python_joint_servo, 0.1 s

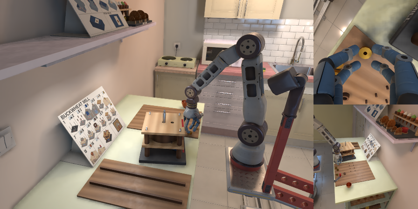R joints 19 7 137 0 37 -62, 631 -113 44, 0 0 -100, 74 67 0, 23, tips 18 -19 146, 18 19 147, -18 19 146, -18 -18 147. Torso joints 338. Base. Camera 552 1035 746, 22 -88 -43, -97 -25 1
arm.servo_j([0.337, 0.119, 2.385, 0.006, 0.641, -1.076])
arm.gripper.move(0.023)
arm.move_thumb(0.018, -0.019, 0.146)
arm.move_index(0.018, 0.019, 0.147)
arm.move_middle(-0.018, 0.019, 0.146)
arm.move_ring(-0.018, -0.018, 0.147)
torso.move(0.338)
base.move(0.000, 0.000, 0.000)

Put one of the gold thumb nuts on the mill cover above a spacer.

arm.servo_j([0.336, 0.123, 2.390, 0.003, 0.629, -1.073])
arm.gripper.move(0.022)
arm.move_middle(-0.018, 0.018, 0.147)
arm.move_ring(-0.018, -0.019, 0.146)
